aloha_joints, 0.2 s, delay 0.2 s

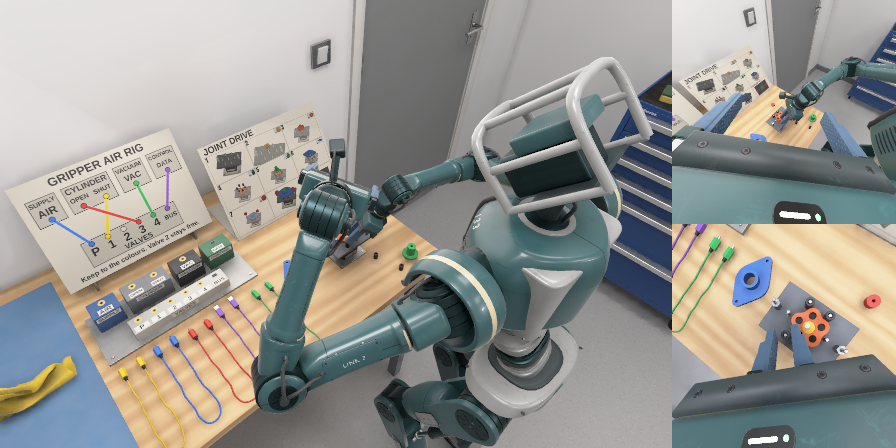R joints 67 17 -81 103 -129 71 36, 456 80 910, 35 41 -84, 76 -65 0, 20. L joints 50 67 17 129 -64 87 -1, 317 239 1285, 57 -70 -43, -81 -54 -21, 110. Torso joints 394. Base. Camera -155 669 1818, 53 -46 -71, -64 -76 2
[0.875, 1.175, 0.294, 2.259, -1.124, 1.523, -0.009, 1.00, 1.172, 0.291, -1.406, 1.802, -2.259, 1.231, 0.632, 0.18, 0.394, 0.000, 0.000, 0.000]

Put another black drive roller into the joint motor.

[0.875, 1.175, 0.294, 2.259, -1.124, 1.522, -0.009, 1.00, 1.155, 0.353, -1.394, 1.973, -2.330, 1.451, 0.945, 0.27, 0.394, 0.000, 0.000, 0.000]
